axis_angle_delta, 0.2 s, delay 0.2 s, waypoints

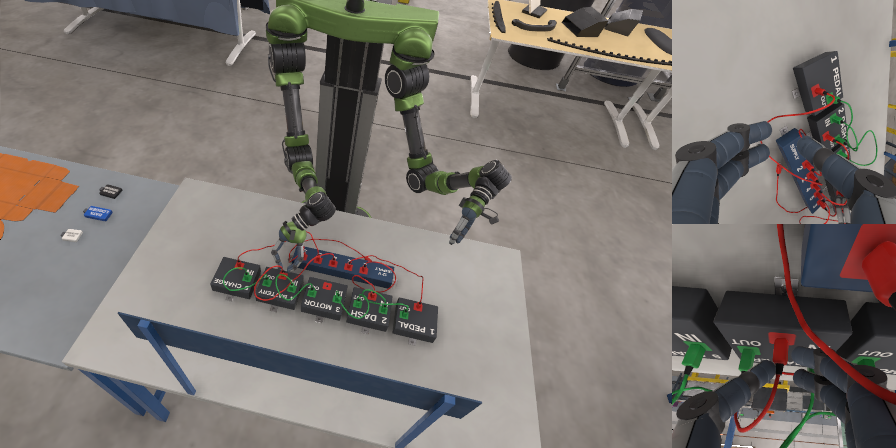R 722 -40 85, 68 -3 -73, -10 98 -14, 14, tips 0 -16 145, 12 15 146, -12 15 146. L 559 484 221, 43 -20 -88, 78 -40 48, 23, tips 0 21 145, 12 -19 147, -12 -20 147. Base. Camera 1401 188 1203, -63 -7 -78, -21 97 8

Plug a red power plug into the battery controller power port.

right position: -4.9 -1.7 4.6; rotation: 0.77 0.56 0.29 0.9; gripper: 2.7; thumb: 0.0 -0.5 0.0; index: 0.0 0.8 0.1; middle: 0.0 0.5 0.1
left position: 0.1 -3.6 1.0; rotation: 0.43 -0.83 0.36 19.1; gripper: 2.3; thumb: 0.0 0.0 0.0; index: 0.0 0.0 0.0; middle: 0.0 0.0 0.0
base: 0.0 0.0 -0.1
